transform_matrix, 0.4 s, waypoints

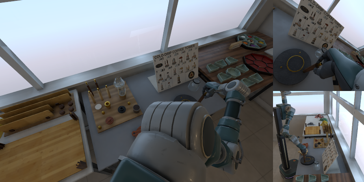R -88 -679 165, 2 -1 -100, 58 -82 2, 7, tips 16 32 125, 15 63 126, 6 45 69, -10 42 62, -21 41 56. Base. Head -61 53. Camera 83 -71 804, 29 -53 -80, -88 -48 0
matrix: 0.817 0.576 0.018 -0.088 0.576 -0.817 -0.014 -0.679 0.007 0.022 -1.000 0.165; gripper: 0.007; thumb: 0.016 0.032 0.125; index: 0.015 0.063 0.126; middle: 0.006 0.045 0.069; ring: -0.010 0.042 0.062; little: -0.021 0.041 0.056
base: 0.000 0.000 0.000
head: -1.070 0.921

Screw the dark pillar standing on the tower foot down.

matrix: 0.818 0.575 0.018 -0.088 0.576 -0.818 -0.013 -0.679 0.007 0.021 -1.000 0.165; gripper: 0.009; thumb: 0.004 0.032 0.125; index: 0.027 0.064 0.126; little: -0.021 0.041 0.055
head: -1.069 0.921
